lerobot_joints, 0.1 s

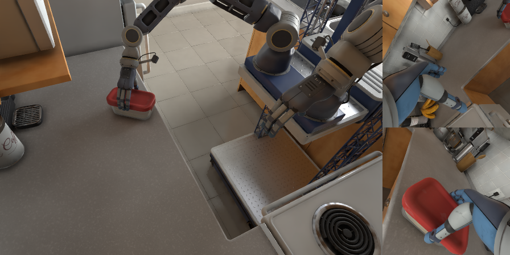R joints 45 65 54 80 -8 36 -67, 809 -175 63, 2 13 -99, 61 79 12, 81, tips 13 -14 101, 17 95 101, 3 93 103, -10 92 101. L joints 21 -7 -8 117 26 40 -46, 574 278 332, 0 0 -100, -100 0 0, 81, tips 13 10 103, 18 -89 104, 3 -89 105, -11 -90 102. Torso joints 605. Camera 940 504 743, -32 -54 -78, -90 44 6
{"right_j1.pos": 44.9, "right_j2.pos": 65.4, "right_j3.pos": 53.6, "right_j4.pos": 79.7, "right_j5.pos": -7.6, "right_j6.pos": 35.6, "right_j7.pos": -66.7, "right_grip.pos": 100, "right_thumb_x.pos": 13.1, "right_thumb_y.pos": -14.3, "right_thumb_z.pos": 101.0, "right_index_x.pos": 17.3, "right_index_y.pos": 94.8, "right_index_z.pos": 100.6, "right_middle_x.pos": 3.4, "right_middle_y.pos": 92.7, "right_middle_z.pos": 103.1, "right_ring_x.pos": -10.3, "right_ring_y.pos": 92.1, "right_ring_z.pos": 101.3, "left_j1.pos": 21.1, "left_j2.pos": -6.5, "left_j3.pos": -8.4, "left_j4.pos": 116.7, "left_j5.pos": 26.2, "left_j6.pos": 39.7, "left_j7.pos": -45.6, "left_grip.pos": 100, "left_thumb_x.pos": 12.6, "left_thumb_y.pos": 10.3, "left_thumb_z.pos": 103.3, "left_index_x.pos": 17.8, "left_index_y.pos": -89.0, "left_index_z.pos": 104.3, "left_middle_x.pos": 3.4, "left_middle_y.pos": -89.5, "left_middle_z.pos": 105.3, "left_ring_x.pos": -10.6, "left_ring_y.pos": -90.1, "left_ring_z.pos": 102.1, "t1.pos": 604.5}

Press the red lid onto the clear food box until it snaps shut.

{"right_j1.pos": 41.4, "right_j2.pos": 63.6, "right_j3.pos": 49.9, "right_j4.pos": 78.1, "right_j5.pos": -8.7, "right_j6.pos": 37.4, "right_j7.pos": -63.5, "right_grip.pos": 100, "right_thumb_x.pos": 11.4, "right_thumb_y.pos": -7.5, "right_thumb_z.pos": 102.8, "right_index_x.pos": 17.8, "right_index_y.pos": 88.9, "right_index_z.pos": 102.8, "right_middle_x.pos": 3.7, "right_middle_y.pos": 90.5, "right_middle_z.pos": 103.2, "right_ring_x.pos": -10.4, "right_ring_y.pos": 86.9, "right_ring_z.pos": 102.6, "left_j1.pos": 21.1, "left_j2.pos": -6.5, "left_j3.pos": -8.4, "left_j4.pos": 116.6, "left_j5.pos": 26.2, "left_j6.pos": 39.8, "left_j7.pos": -45.6, "left_grip.pos": 100, "left_thumb_x.pos": 12.6, "left_thumb_y.pos": 10.3, "left_thumb_z.pos": 103.3, "left_index_x.pos": 17.8, "left_index_y.pos": -89.0, "left_index_z.pos": 104.3, "left_middle_x.pos": 3.4, "left_middle_y.pos": -89.5, "left_middle_z.pos": 105.3, "left_ring_x.pos": -10.6, "left_ring_y.pos": -90.1, "left_ring_z.pos": 102.1, "t1.pos": 604.5}
